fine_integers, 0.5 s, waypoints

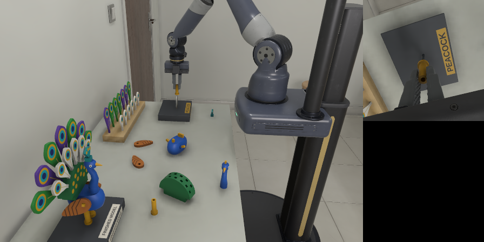R 433 -238 898, 0 0 -100, -100 0 0, 13. Base. Camera 297 1065 1392, 8 -88 -46, -100 -9 0
43335,-23822,89763,22196,-22221,65,1255,0,0,0

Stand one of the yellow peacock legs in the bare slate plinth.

43360,-23822,87159,22198,-22220,63,978,18,13,-3
